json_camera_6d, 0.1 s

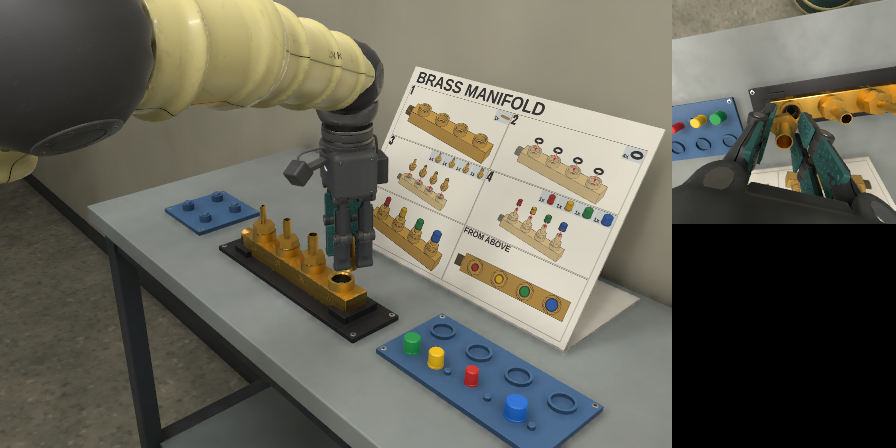R 17 32 909, 2 89 46, -25 -44 86, 30. Camera 537, 0 -89 -45
{"arm": {"position": [0.017, 0.032, 0.909], "rotation": [-0.967, 0.132, -0.216, -0.253, -0.436, 0.864], "gripper": 0.030}}

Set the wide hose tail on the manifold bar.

{"arm": {"position": [0.009, 0.030, 0.914], "rotation": [-0.837, 0.263, -0.479, -0.546, -0.379, 0.747], "gripper": 0.020}}
